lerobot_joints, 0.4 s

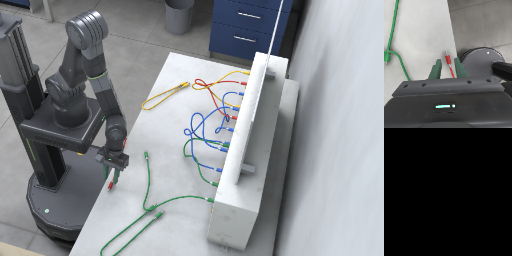R joints 25 35 121 -50 25 118, 350 -264 849, -4 -34 -94, -99 12 0, 32. Torso joints 430. Base. Camera 805 -1040 2190, -13 64 -76, 96 27 6
{"j1.pos": 25.4, "j2.pos": 35.4, "j3.pos": 121.4, "j4.pos": -50.3, "j5.pos": 25.0, "j6.pos": 117.9, "grip.pos": 29, "t1.pos": 430.0, "forward.pos": 0.0, "left.pos": 0.0, "turn_left.pos": 0.0}

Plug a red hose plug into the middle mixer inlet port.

{"j1.pos": 28.4, "j2.pos": 40.0, "j3.pos": 123.1, "j4.pos": -62.9, "j5.pos": 19.1, "j6.pos": 126.3, "grip.pos": 26, "t1.pos": 430.1, "forward.pos": 0.2, "left.pos": 0.0, "turn_left.pos": 0.0}
